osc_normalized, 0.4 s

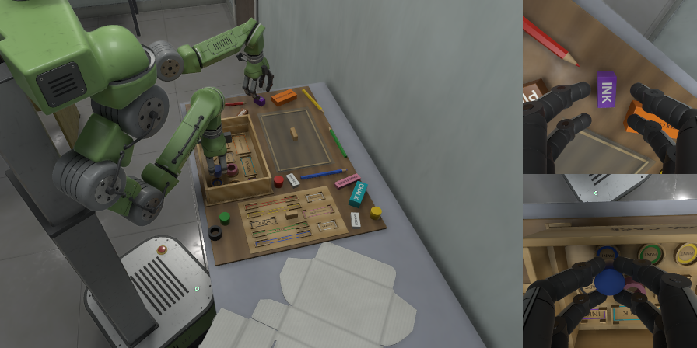R 304 -146 81, 1 0 -100, 50 87 1, 7, tips 19 -12 146, 18 11 146, -18 11 146, -18 -11 146. L 685 64 69, 14 1 -99, 99 7 14, 39, tips 19 27 147, 18 -27 147, -18 -27 147, -18 27 147. Base. Camera -163 -830 964, 46 48 -74, 72 -69 0

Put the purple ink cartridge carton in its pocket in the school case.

[-0.024, 0.000, -0.083, 0.000, 0.000, 0.000, 1.00, 0.001, -0.019, 0.005, 0.000, 0.023, 0.005, 0.000, 0.025, 0.011, 0.000, -0.024, 0.005, 0.003, -0.003, 0.000, 0.000, 0.000, 0.000, 0.39, 0.000, 0.000, 0.000, 0.000, 0.000, 0.000, 0.000, 0.000, 0.000, 0.000, 0.000, 0.000, 0.000, 0.000, 0.000]
